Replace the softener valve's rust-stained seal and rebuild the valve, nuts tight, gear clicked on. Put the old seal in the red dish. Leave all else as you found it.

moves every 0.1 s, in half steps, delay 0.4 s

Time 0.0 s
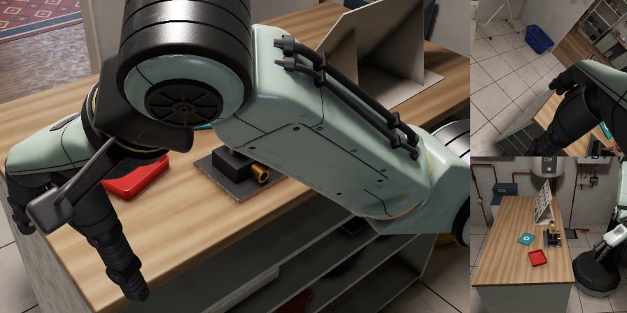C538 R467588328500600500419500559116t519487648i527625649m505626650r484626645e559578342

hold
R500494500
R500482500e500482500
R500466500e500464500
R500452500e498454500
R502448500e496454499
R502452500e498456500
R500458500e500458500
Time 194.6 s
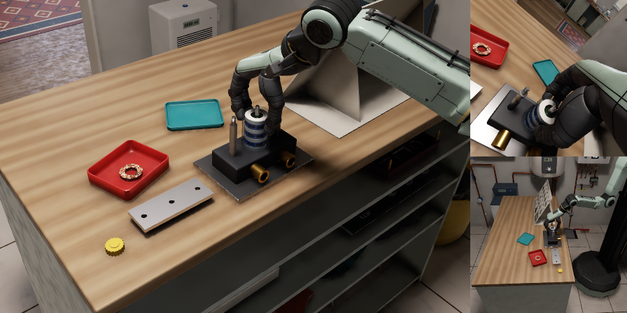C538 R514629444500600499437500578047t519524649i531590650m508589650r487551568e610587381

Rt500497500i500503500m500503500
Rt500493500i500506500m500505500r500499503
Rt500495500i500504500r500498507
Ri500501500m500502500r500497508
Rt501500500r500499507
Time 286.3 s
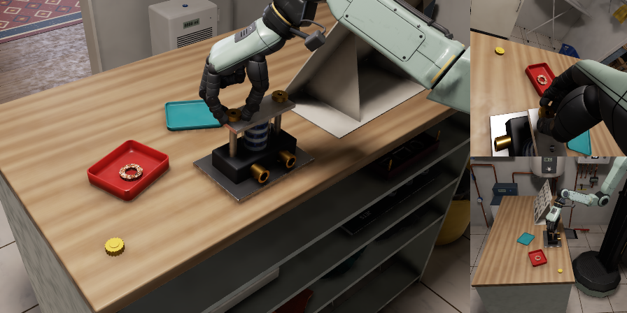C538 R503620435500600500400500508019t520537648i531575650m507575649r487550570e601584389

R500498500500564500500
R500498502500564500500
R500498502500564498500
R502498502500568498500
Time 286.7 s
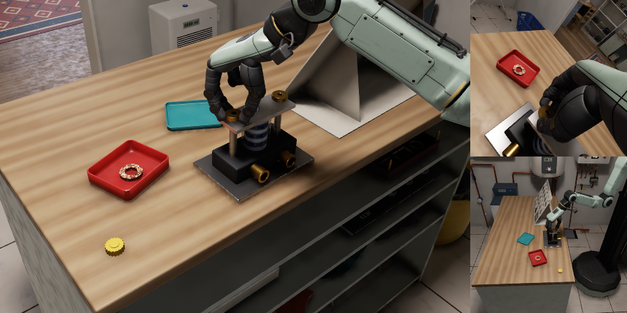C538 R503620435500600500416500554019t520537648i531575650m507575649r487552568e604586383

R502498502500572500500
R502498502500574498500
R502498502500578498500
R502498502500582498500
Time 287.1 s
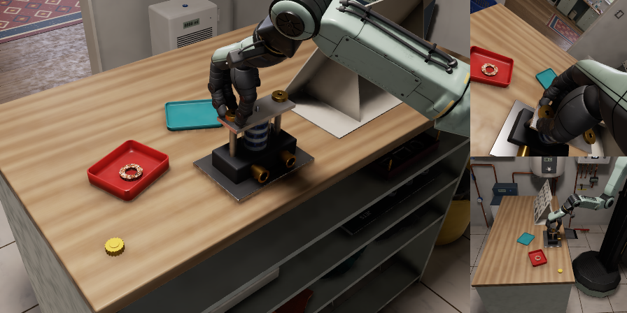C538 R503620435500600500451500587019t521537648i531575650m507574649r487552568e600585381

R502498502500576498500t500513496i499494498m500495498
R502498502498558498500t500502500i500499500m500499500
R502498502498534498500t501500500i500501500m500501500
R504498501498514498500t501500500i500501500
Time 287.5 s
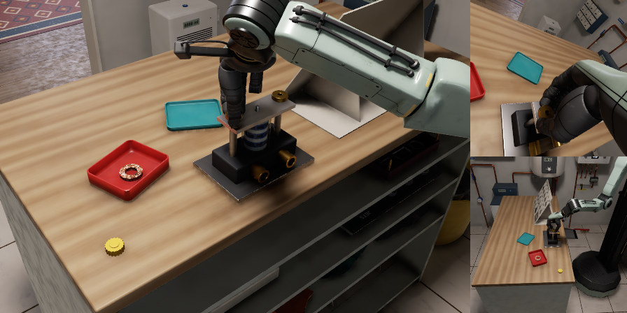C538 R503620435499600500506500600019t521537648i531575650m507574649r487552568e587580382

R502498500500504500500i500502500m500501500
R502500500t500501499m500502500
Rt500499499i500504500m500504500
Rt500499499i500503500
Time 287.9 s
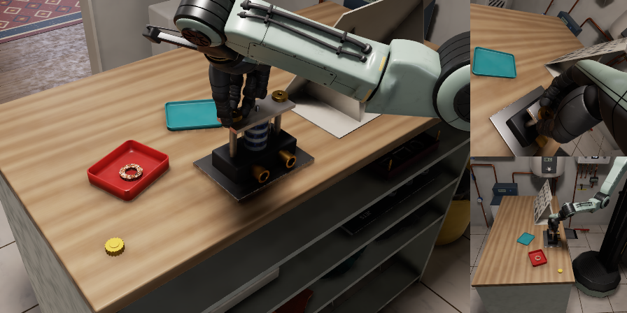C538 R503620435500600501548499588022t520534649i531575650m507575650r487552568e575574384

R500500500498492500500t500499500
R500500500498480500500
R500500500500458500500r500500501
R500500500500434500500i500501500m500501500r500498505
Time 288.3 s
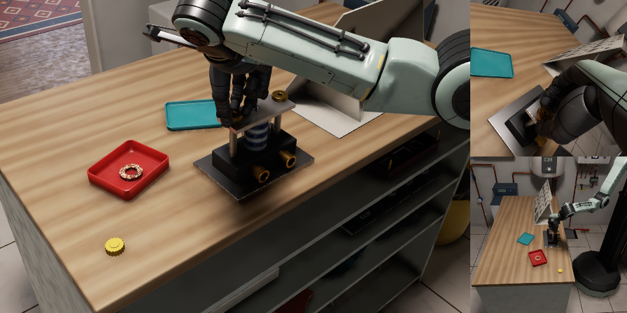C538 R503620435500600501549499587026t520532648i531578650m507577649r487552568e575574384

R502500498500420500500t499500500m501502500r500497508
R502500498500420502500i499501500r500497508
R502500500500422502500r500499506
R500500500500426502500
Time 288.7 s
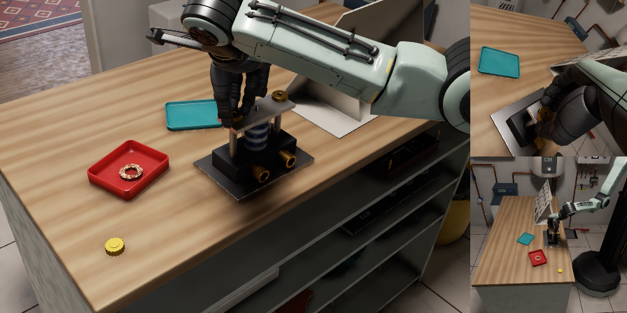C538 R503620435500600500534500594029t520531648i531580650m507579649r487552568e579576383

R500502500502430502500r500500502
R500502500502434502500
R500500500500436502500r500500501
R500500500498436502500
